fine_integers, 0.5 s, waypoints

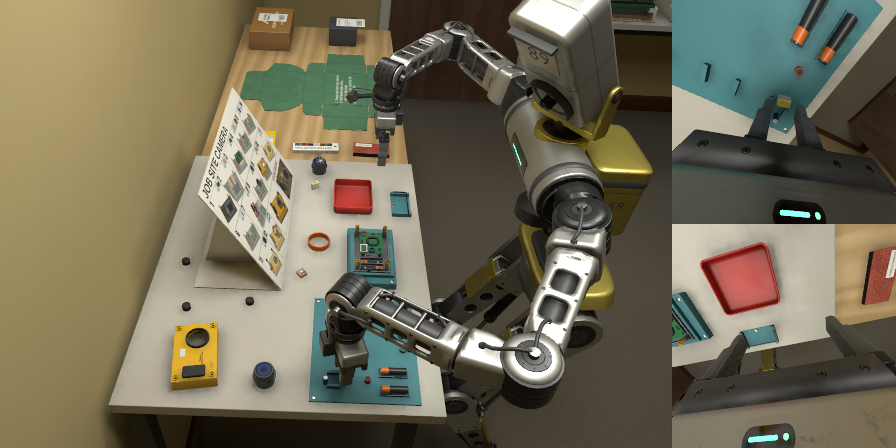R 362 -270 124, 1 0 -100, 1 -100 0, 110. L 444 346 42, 0 0 -100, -29 96 0, 31. Base. Camera 476 947 942, 0 -75 -67, -100 -3 4
36245,-27044,12403,31394,134,86,11000,44396,34618,4168,4647,-31046,21,3108,0,0,0

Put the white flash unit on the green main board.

36247,-27040,12403,31394,135,86,11000,44327,34560,2147,4511,-31064,14,2963,8,-2,-3
